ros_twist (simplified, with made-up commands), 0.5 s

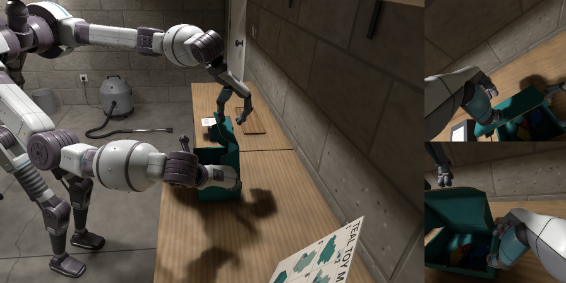R 939 -216 950, -23 58 -78, 96 29 -7, 51, tips 21 22 153, 30 94 155, 5 93 154. L 945 -59 1113, -14 -6 -99, -91 -39 15, 39, tips 22 -28 153, 29 -88 155, 6 -88 155. Base. Camera 1114 -966 1568, -22 83 -51, 97 26 1

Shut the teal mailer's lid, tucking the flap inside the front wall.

right_twist: {linear: {x: 0.000, y: 0.000, z: 0.000}, angular: {x: 0.00, y: 0.00, z: 0.00}}
right_gripper: {position: 0.056}
right_thumb: {thumb_x: 0.000, thumb_y: 0.000, thumb_z: 0.000}
right_index: {index_x: 0.000, index_y: 0.000, index_z: 0.000}
right_middle: {middle_x: 0.000, middle_y: 0.000, middle_z: 0.000}
left_twist: {linear: {x: -0.056, y: -0.024, z: -0.065}, angular: {x: 0.10, y: -0.23, z: 0.00}}
left_gripper: {position: 0.041}
left_thumb: {thumb_x: 0.000, thumb_y: 0.002, thumb_z: 0.000}
left_index: {index_x: 0.000, index_y: 0.000, index_z: 0.000}
left_middle: {middle_x: 0.000, middle_y: 0.000, middle_z: 0.000}
cmd_vel: {linear: {x: 0.000, y: 0.000}, angular: {z: 0.000}}
